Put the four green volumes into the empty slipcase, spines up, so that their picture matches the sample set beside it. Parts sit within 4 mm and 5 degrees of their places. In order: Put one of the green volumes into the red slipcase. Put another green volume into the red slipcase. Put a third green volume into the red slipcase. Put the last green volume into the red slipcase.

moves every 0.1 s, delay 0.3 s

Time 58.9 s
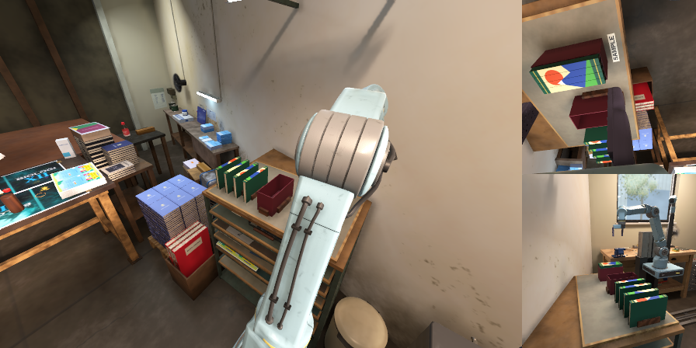C532 R567582380500600499441499419072e526531310

hold
R500497500
R500490500e500491500
R500482500e500482500
R500478500e500478500
R500478500e500479500
R500482500e500480500
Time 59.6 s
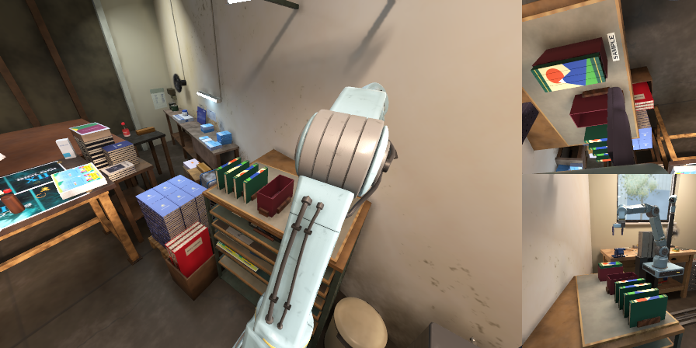C532 R567582380500600499441499419072e526531310

R500488500e500484500
hold
hold
hold
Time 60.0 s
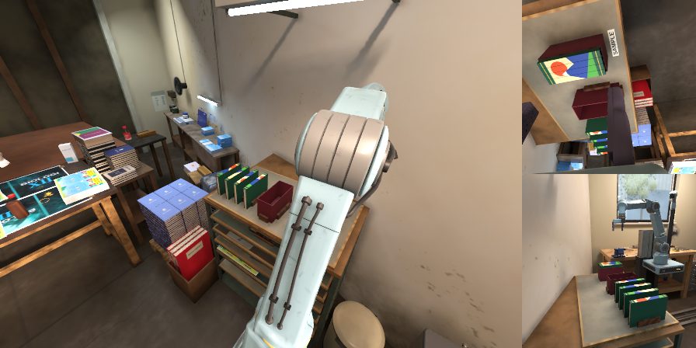C532 R567582380500600499441499419072e526531310

hold
hold
B500500493
B500499481
B500498466
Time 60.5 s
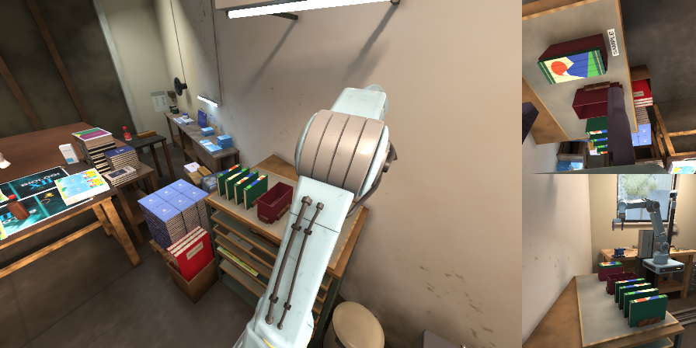C532 R567582380500600499441499419072e526531310

B500497453
B500496442
B500496434
B501496430
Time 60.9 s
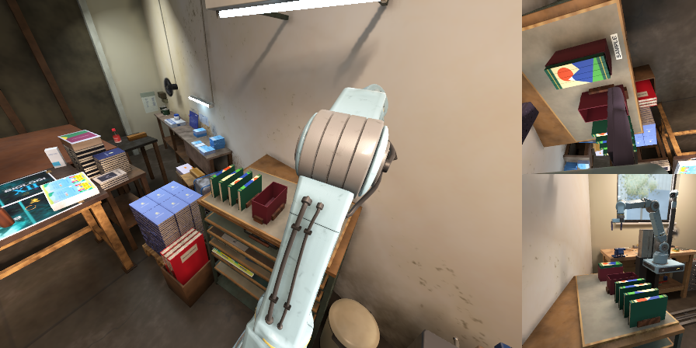C532 R567582380500600499441499419072e527531310

B501496429
B501496431
B501498435
B500499444
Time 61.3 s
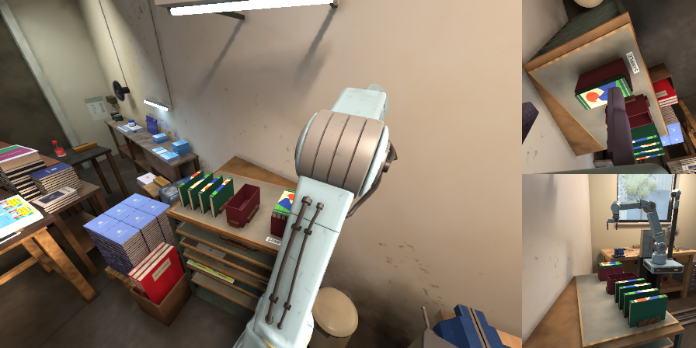C532 R567582380500600499441499419072e527531310

B500500454
B500500468
B500500483
hold
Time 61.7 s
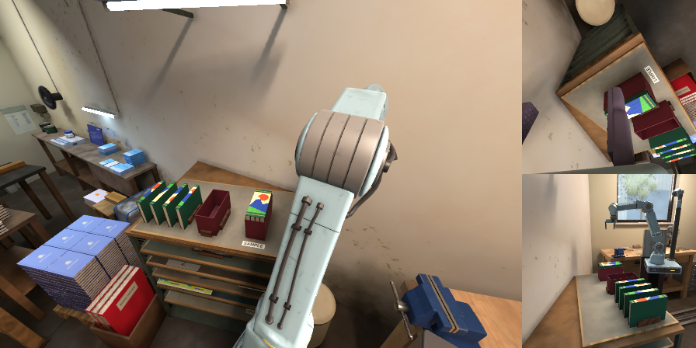C532 R567582380500600499441499420072e527531310

hold
hold
hold
hold
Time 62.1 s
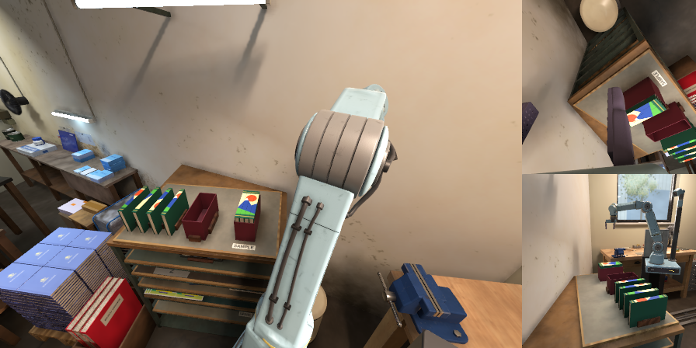C532 R567582380500600499441499419072e526531310

R491503503500497500478
R481506506500493499500
R467510509500489499500
R458513512500486499500
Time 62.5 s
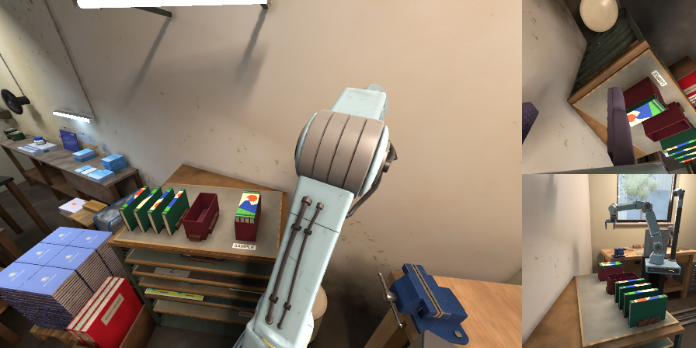C532 R567582380500600499441499419072e526530310

R450516515500484498500
R445517516501482498500
R442517516501481498500
R443517516501481498500
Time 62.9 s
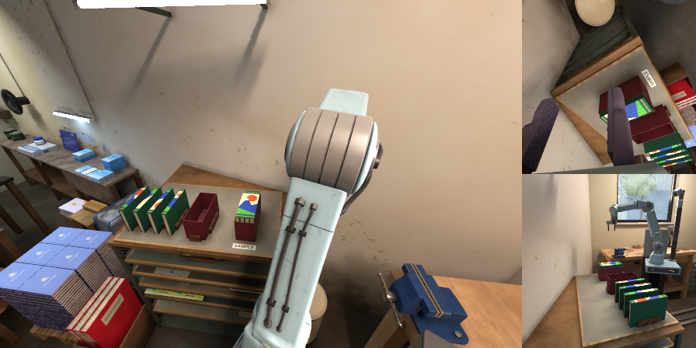C532 R551587384502600499457500410050e520529310

R444518517501481498500
R443518517501481498500
R444518517501482498500
R443519517501481497500e494507520
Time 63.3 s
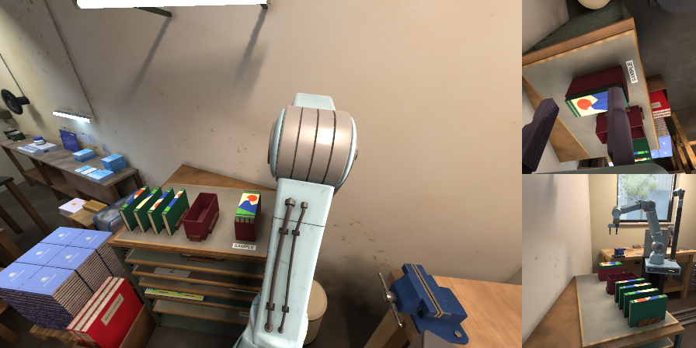C532 R526595392505600501485502401050e515529312

R444518517502481497500
R444517517502482498494
R443518516502482497500
R443519516502481497500
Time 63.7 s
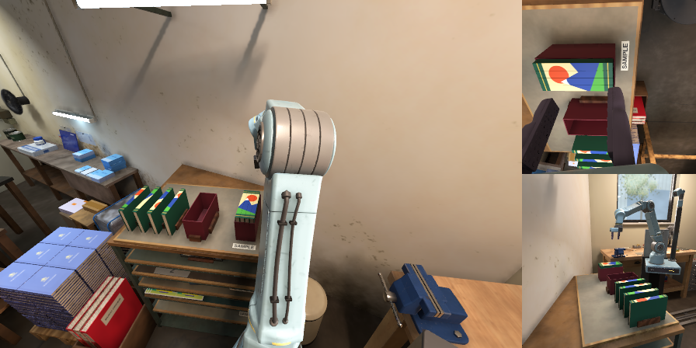C532 R501603399509599505514503401050e511532321

R445518517502481497500
R444518517503481497500
R442518517503481497500
R444517516503481497500
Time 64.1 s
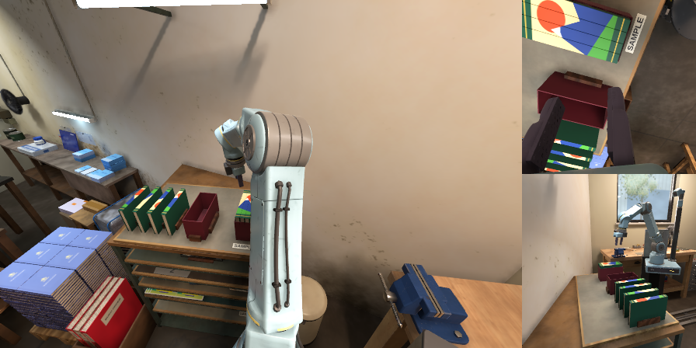C532 R477611407511599510542505409044e504538334

R444518517503481497500e472524528
R443519518503481497500e470526527
R444518518504481497500e466528524
R444518517504481496500e463530520
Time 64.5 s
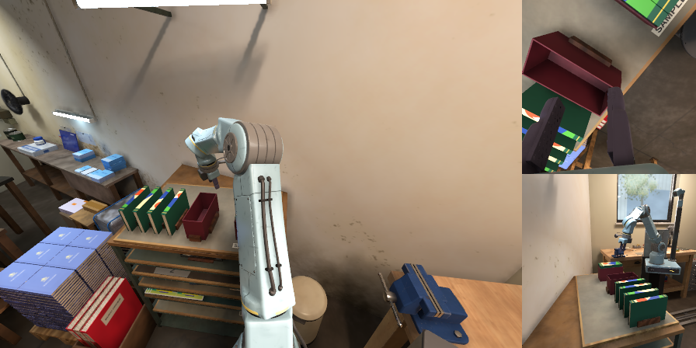C532 R451619414512598518567505426044e491547346

R444518517504482496500e461533517
R443518517505481497500
R443518518505481497500
R444517518505481496500
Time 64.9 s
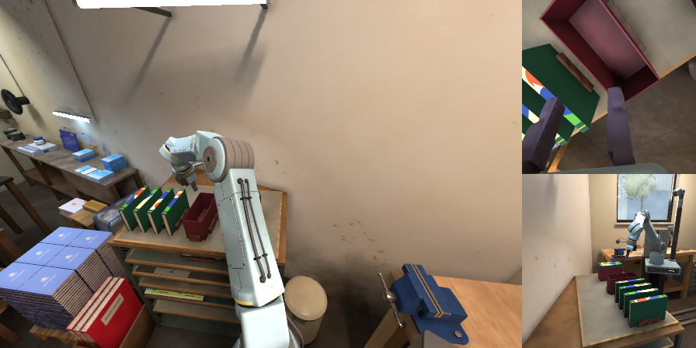C532 R426627422511596525585504448044e475561355

R448516516505483497500
R456513513504485498500
R469509510503489498500
R480507508503493498500
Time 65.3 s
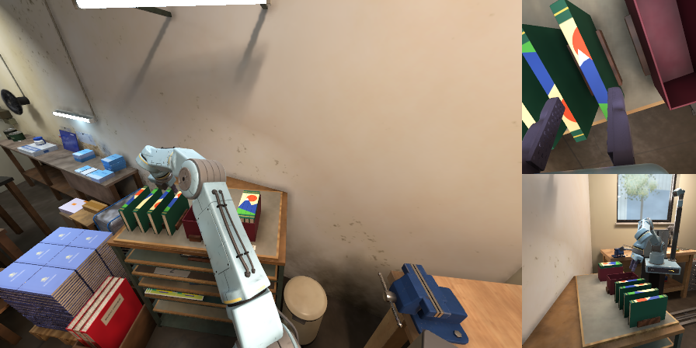C532 R401635430508594534597502474044e456579359

R491502505
R497500501500499500500
hold
R500500500
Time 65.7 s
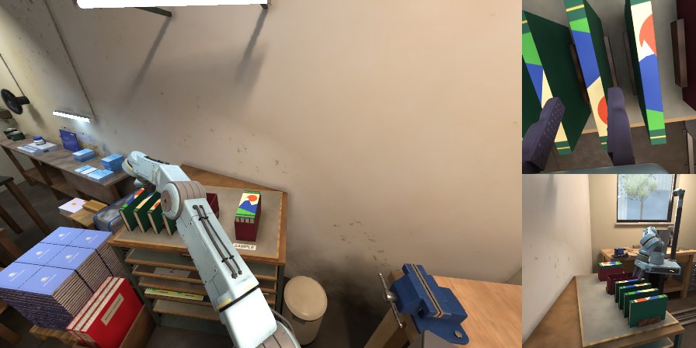C532 R389639434505592539599499488044e446591358

hold
R500501501500500500487
R500507502
R500513503500501501500
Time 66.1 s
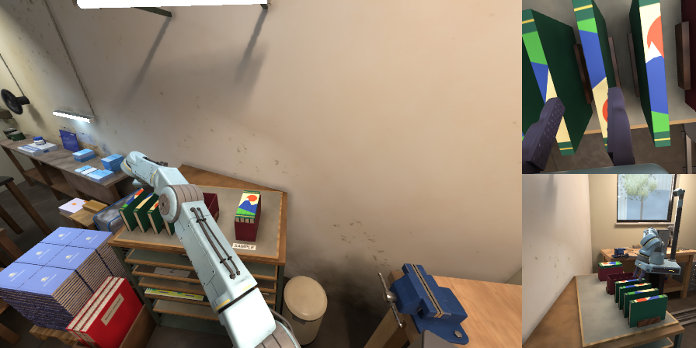C532 R389639434505592539599500489044e445592358

R500518504
R499520505501501500500
R498518504
R498516502
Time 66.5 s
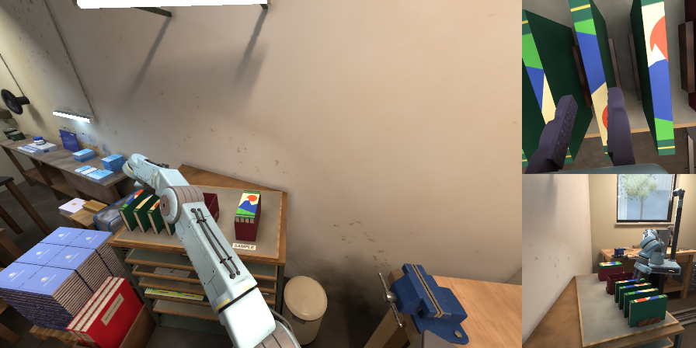C532 R388644435504592538599500488031e445594359

R499512501
R499511500500500500469
R499506500
R499502500
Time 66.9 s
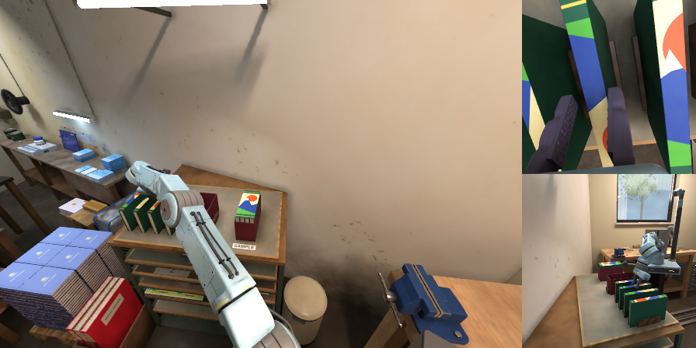C532 R388651436505592539599500487031e444599360

hold
hold
hold
R500498500
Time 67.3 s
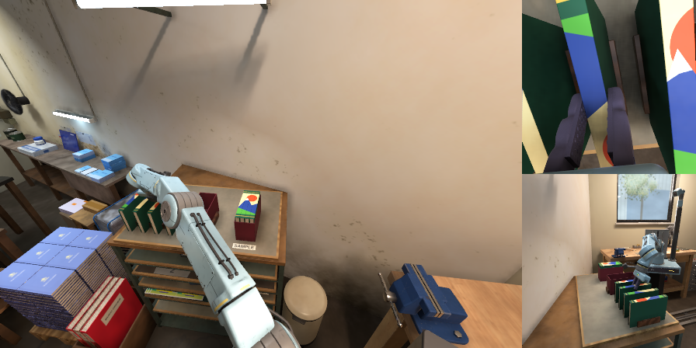C532 R388653436505592539599500487020e444600360

R500488496
R499474492
R499459488
R498451485
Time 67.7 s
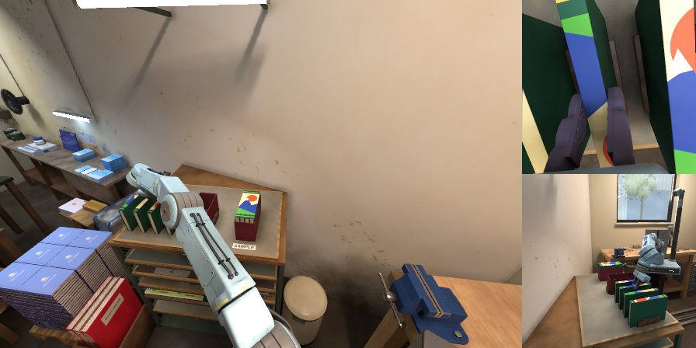C532 R388651435505592539599500487019e444598360

R498448484
R499447483500503501500e502476489
R508454483500513501500
R519465484500526501500
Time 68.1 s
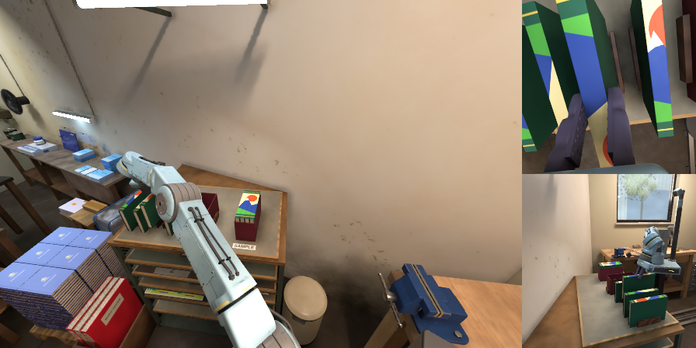C532 R387632429505592539599500487019e445586355

R526480486500536500500
R531494488500542500500
R533500490500545500500
R534500489500546500500
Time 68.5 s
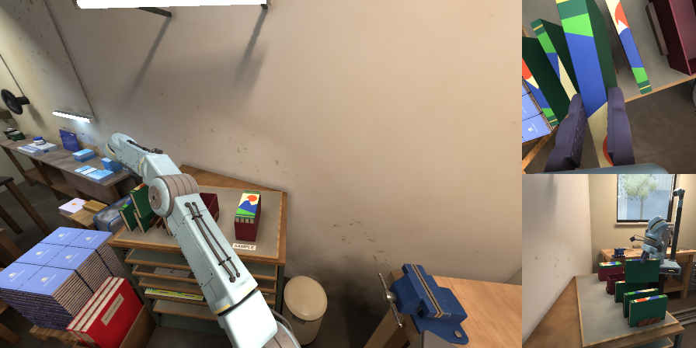C532 R394617422517592535589501454019e445578351

R532500490500547500500
R530500492500546500500
R528502495500546500500
R526502497501545501500
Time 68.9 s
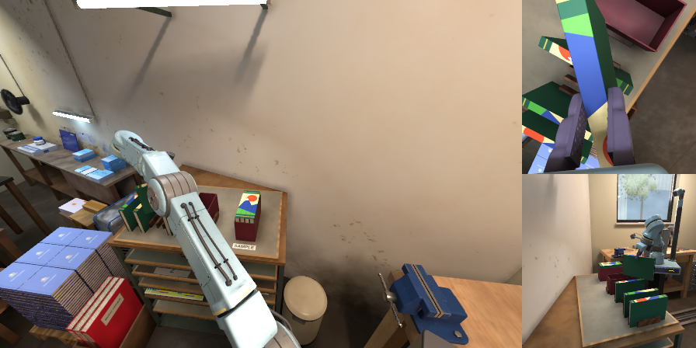C532 R408616418535592516539501408019e446578351

R525503500501546501500
R524503502501546501500
R520504505501545501500
R519504507501545501500
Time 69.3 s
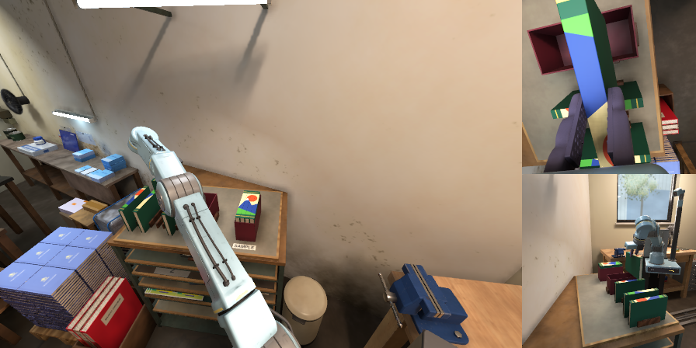C532 R419617416536593490470501405019e449583357

R517504510501542501500
R516504511501540501500e521504512
R513504510502537501500e521491507
R512503509502535501500e519486503
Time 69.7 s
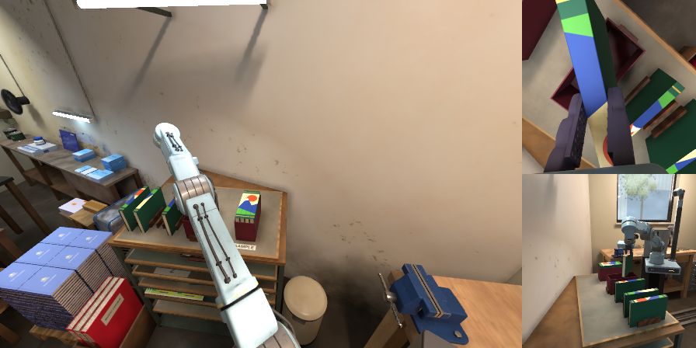C532 R427619419521594471417501444019e456589364

R511502509501532501500
R509501507501526501500
R506500505501518500500
R503499502500509500500
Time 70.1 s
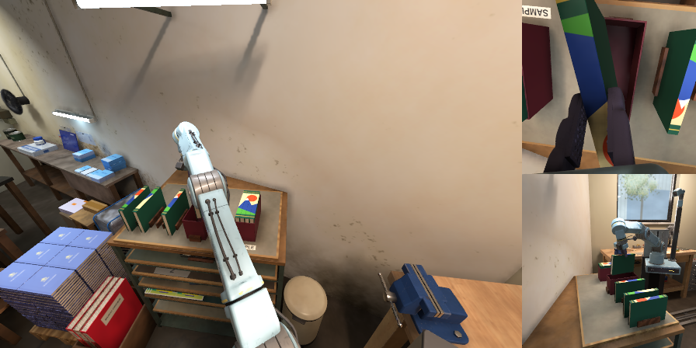C532 R433621423503594467400501494019e464585367

hold
hold
hold
hold
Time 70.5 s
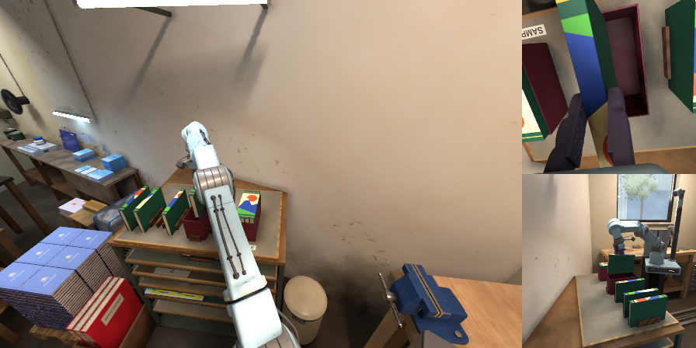C532 R434621425496594467401500511019e467582366

R501501498500501499500
R501504497
R501506497
R501507498
R501506498
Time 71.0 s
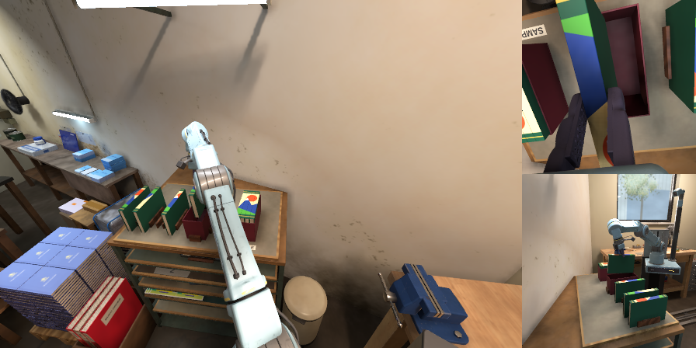C532 R435622424497594467401501512019e467581366

R500505496
R500506497499500500500
R500508501
R501514504497500500500
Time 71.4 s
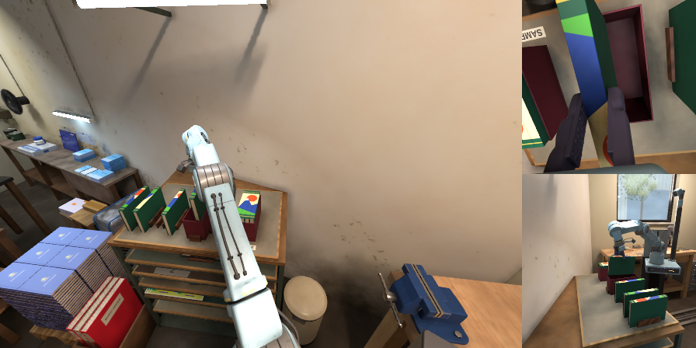C532 R435625423497594467401501512019e468578364

R501520505495500500500
R501528505496500500500
R502532503
R503529500499501499500
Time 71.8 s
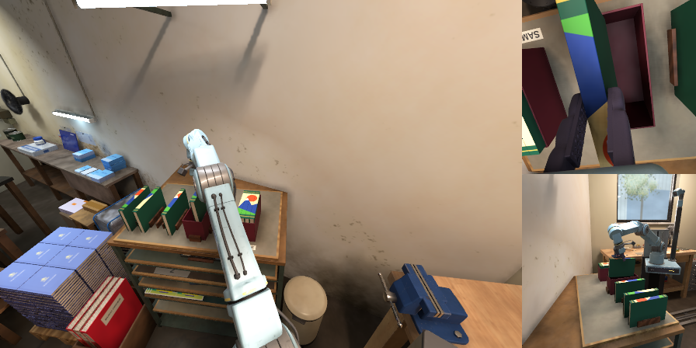C532 R435630424497593464401501512019e467584368

R503524500
R504520500
R505515499
R505511499
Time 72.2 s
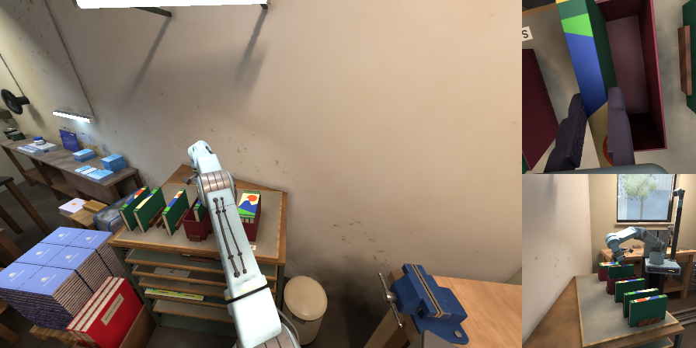C532 R436644425497592461401502513019e467589370

R503509500
R502505500
hold
hold
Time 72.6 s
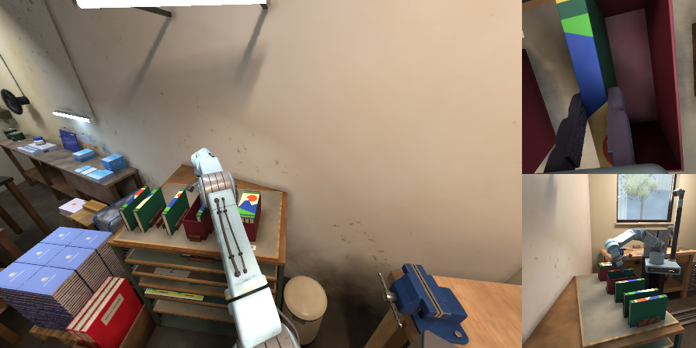C532 R437651425497592461401502513019e468589370

R501501499500500499510
hold
hold
hold
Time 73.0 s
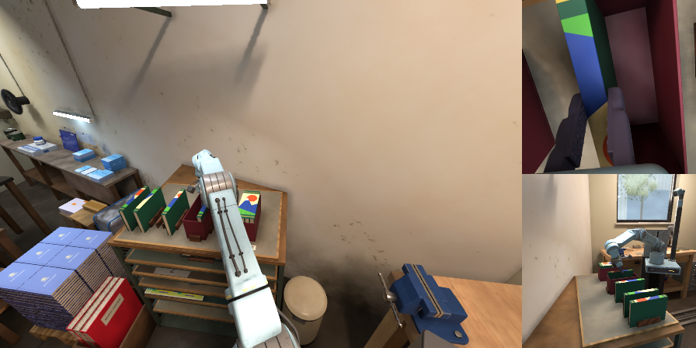C532 R437652425496592461401501513020e469589370

R500499500
R499491500
R498481500500499500514
R496474497500494499500
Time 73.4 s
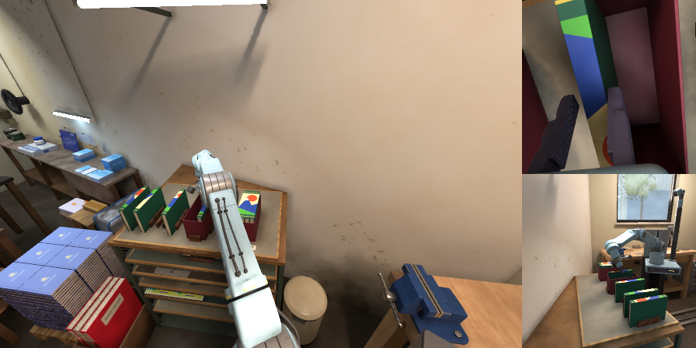C532 R437652425497592461401502513030e468589370

R493474493498488498500
R487482486496477498500
R482493481495466497500
R479497478495461496500
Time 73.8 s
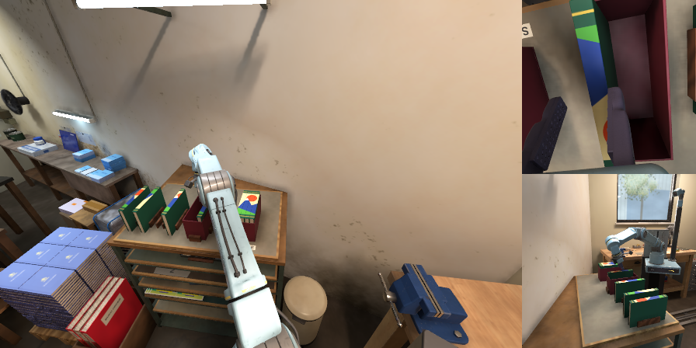C532 R436641423502591460400503503044e466588369

R479497477494460496500
R480496479494459495500
R478497481495459495500
R476498483496460494500
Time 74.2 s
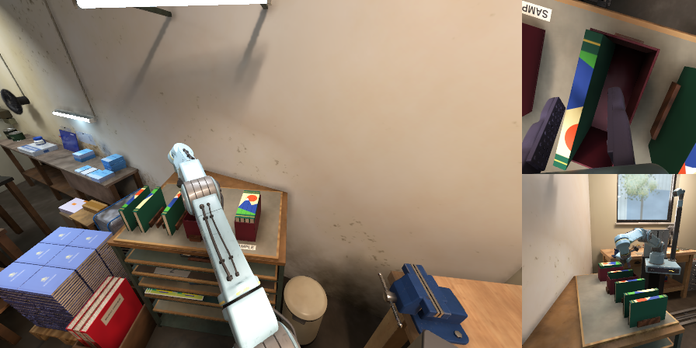C532 R427639414528588461413506450044e454591364

R475498487498460492500
R471500491500461489500
R467502495501461488500
R464503499503462486500
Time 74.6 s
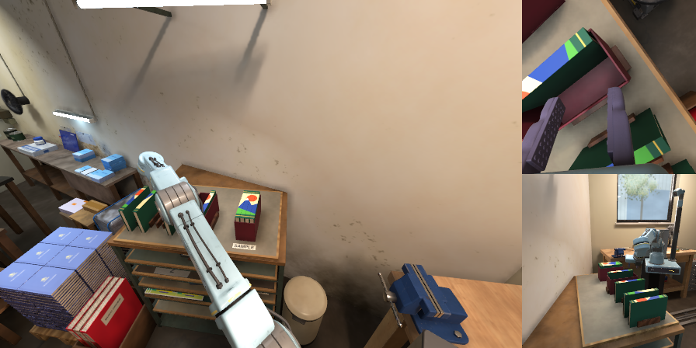C532 R418638408552583478452507412044e444591357

R462503502506463485500
R460505505508464484500
R458505509510464484500
R455506512512465484500
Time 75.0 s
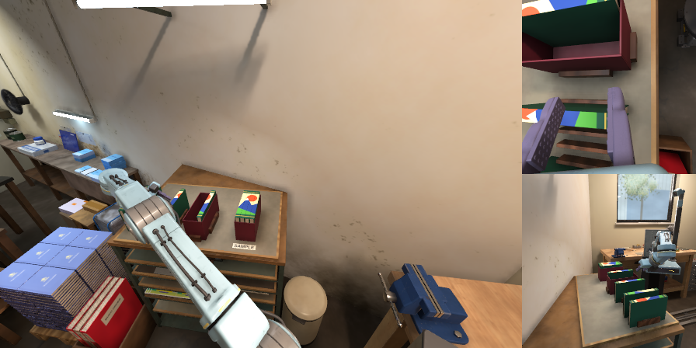C532 R401639406570568523519514403044e427595342

R453506513514465483500
R452507512515466483500
R452507512514466484500e489513488
R453507512513467484500e494511493
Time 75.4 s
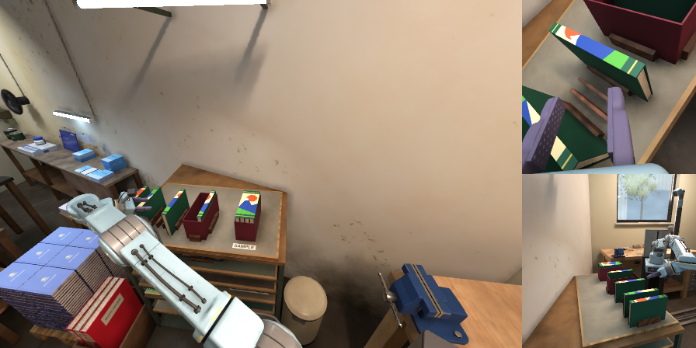C532 R382641411559542569570516430044e418602331

R457507510512470486500
R466506507510476489500
R477505505506484493500
R490503504503492497500
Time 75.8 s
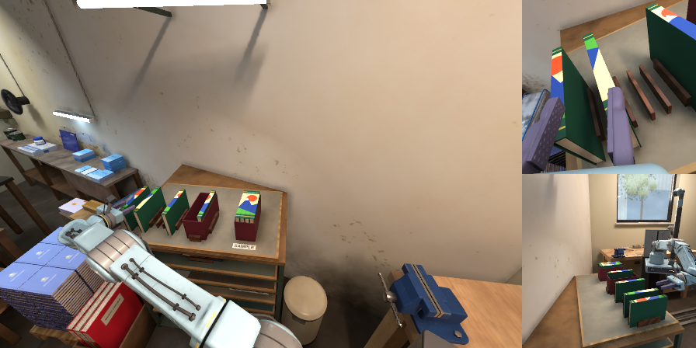C532 R361643416525514596596505474044e414608327

hold
hold
hold
hold
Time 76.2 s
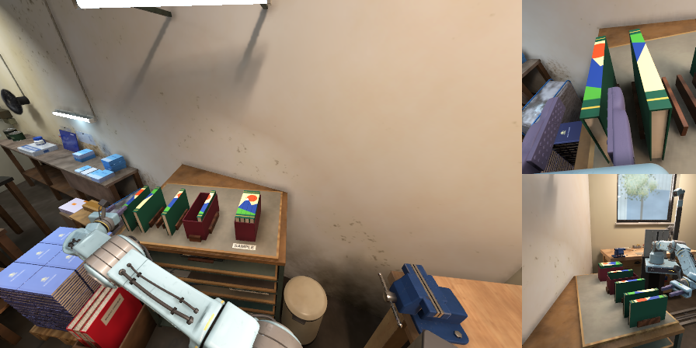C532 R355645417511507599599499489044e413610326

R500500500
R499501503500500500487
R496503509
R495507513500501501500
R496510513
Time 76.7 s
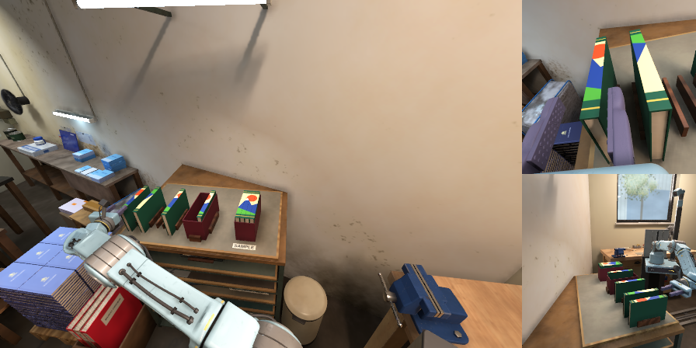C532 R355645417511507599599499489044e413610326

R497511510
R498511507
R499509505
hold
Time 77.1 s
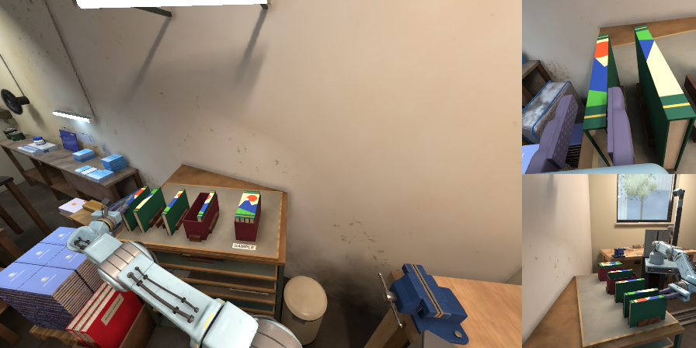C532 R353648423512507599599500488031e414624331

hold
hold
R500500500500500500469
hold
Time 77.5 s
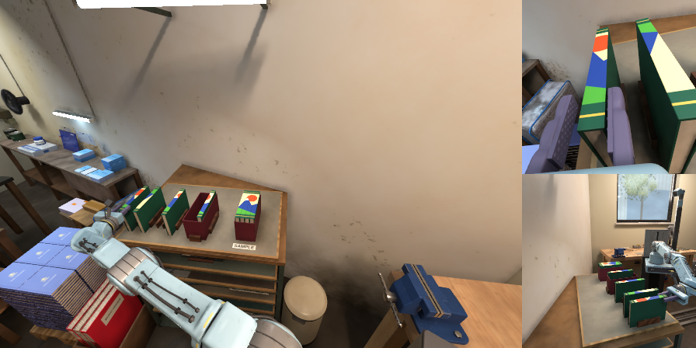C532 R353651424512507599599500488031e415629332

hold
hold
R499500500
hold
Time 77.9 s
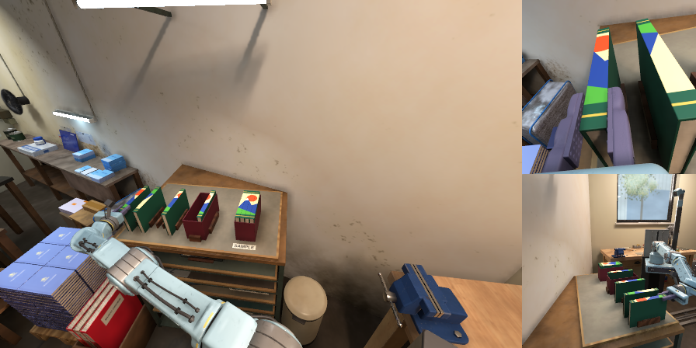C532 R353650424512507599599500488020e415629332

R499500497
R499500493
R498499490500501500500
R498498490500502500500
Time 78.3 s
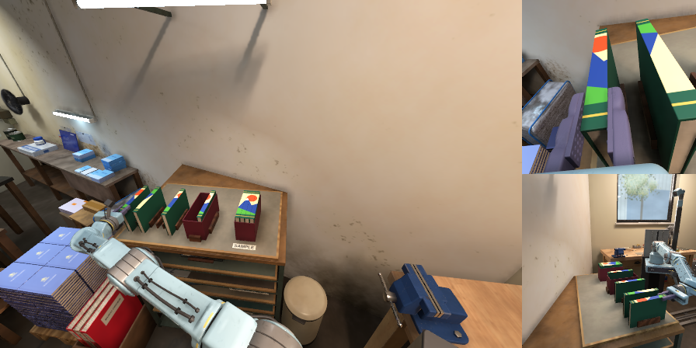C532 R353651424512507599599500488019e415629331

R499491493
R500479496
R500465498
R499455497
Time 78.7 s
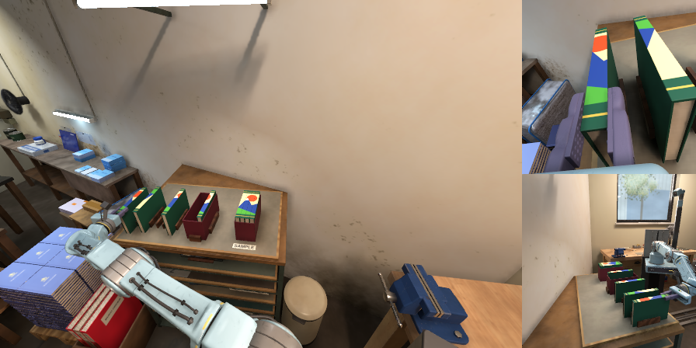C532 R353650420514508599599499486019e413625329

R499449496
R500447495502500501500
R503449496
R509451496502500500500e510458496
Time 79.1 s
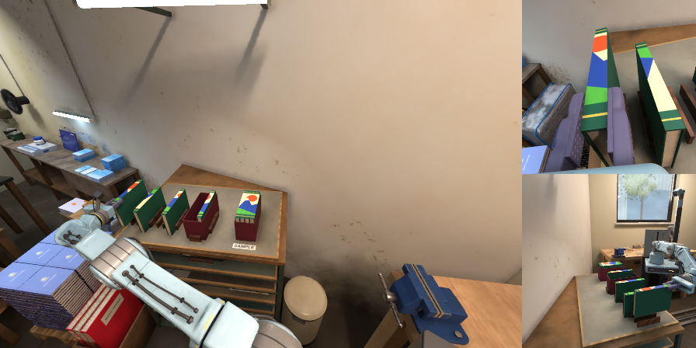C532 R352631418513508599599500487019e414610327

R517462495
R525480496
R529494496
R534498496
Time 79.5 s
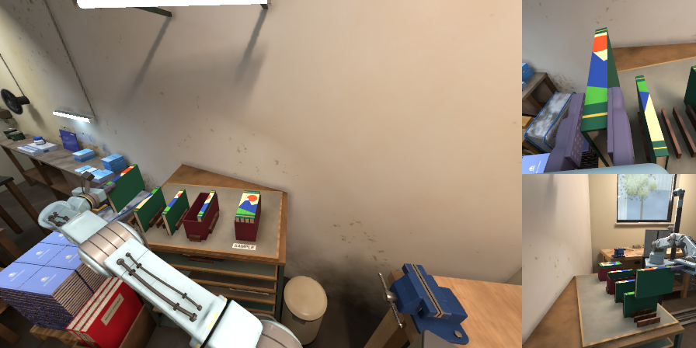C532 R356611416513507599599500487019e418592324

R540499495
R546501494
R549502494
R551501494e525467495
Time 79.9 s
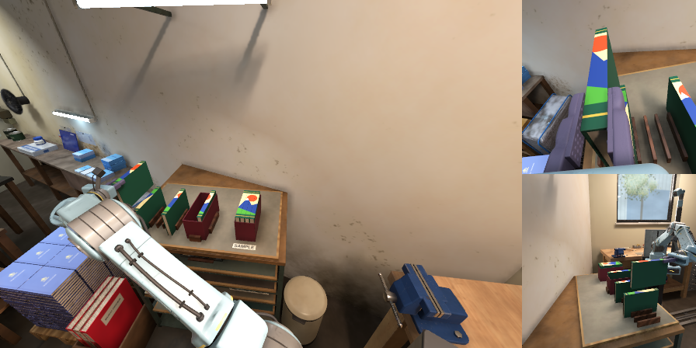C532 R371610414513507599599500487019e425574320

R552502493
R553502493
R552502493
R551502494500501500500
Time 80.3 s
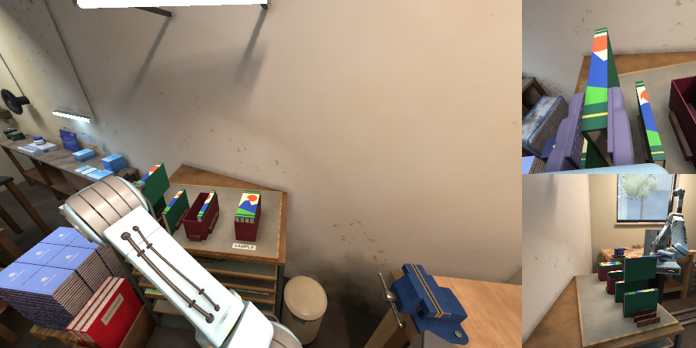C532 R393611411512507599599500488019e436559317

R550502495
R546501495
R535500495
R523500497
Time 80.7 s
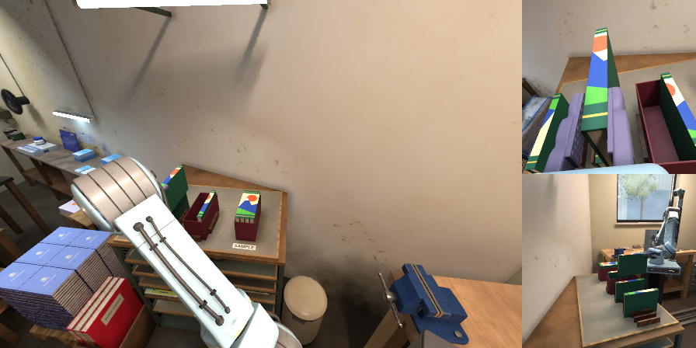C532 R415613408512508599599500488019e446549315

R510500499
R503500500
hold
hold
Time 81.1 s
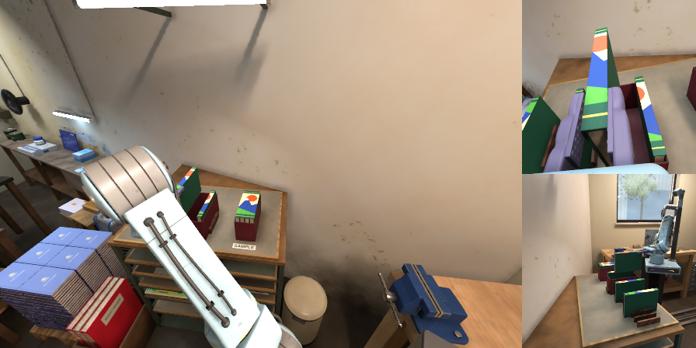C532 R426613406512508599599500488019e450546315

R504503503503500500500
R508507506504500499500
R511511509504501499500
R512512510504501499500e495510514
R511511509504500499500e496509513
